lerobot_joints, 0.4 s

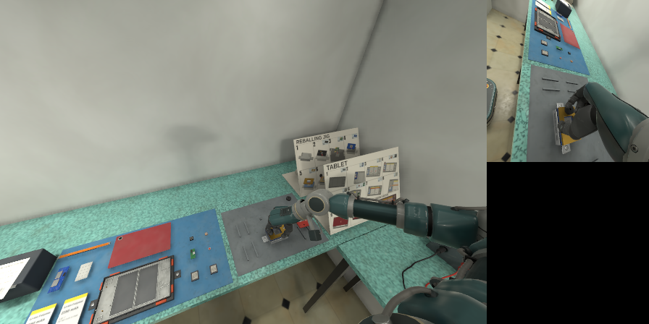R joints 26 87 -53 116 100 -36 -40, 394 -275 67, -1 1 -100, 58 82 1, 18, tips 15 23 124, 15 69 125, 6 43 73, -10 40 66, -21 39 60. Torso joints 768. Base. Camera 132 -38 652, 75 -29 -60, -37 -93 0
{"j1.pos": 25.8, "j2.pos": 86.9, "j3.pos": -52.6, "j4.pos": 116.2, "j5.pos": 100.1, "j6.pos": -35.6, "j7.pos": -39.6, "grip.pos": 19, "thumb_x.pos": 15.3, "thumb_y.pos": 23.4, "thumb_z.pos": 124.2, "index_x.pos": 15.0, "index_y.pos": 69.1, "index_z.pos": 125.2, "middle_x.pos": 6.5, "middle_y.pos": 43.2, "middle_z.pos": 73.5, "ring_x.pos": -9.9, "ring_y.pos": 40.0, "ring_z.pos": 66.0, "little_x.pos": -21.3, "little_y.pos": 39.0, "little_z.pos": 59.7, "t1.pos": 768.4, "forward.pos": 0.0, "left.pos": 0.0, "turn_left.pos": 0.0}

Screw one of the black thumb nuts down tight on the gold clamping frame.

{"j1.pos": 37.7, "j2.pos": 71.3, "j3.pos": -52.4, "j4.pos": 99.6, "j5.pos": 111.4, "j6.pos": -71.9, "j7.pos": -82.5, "grip.pos": 21, "thumb_x.pos": 15.2, "thumb_y.pos": 22.5, "thumb_z.pos": 124.5, "index_x.pos": 14.9, "index_y.pos": 70.9, "index_z.pos": 125.4, "middle_x.pos": 5.7, "middle_y.pos": 43.5, "middle_z.pos": 73.8, "ring_x.pos": -9.9, "ring_y.pos": 40.0, "ring_z.pos": 66.8, "little_x.pos": -21.3, "little_y.pos": 39.0, "little_z.pos": 59.2, "t1.pos": 767.4, "forward.pos": 0.0, "left.pos": -0.1, "turn_left.pos": 0.0}
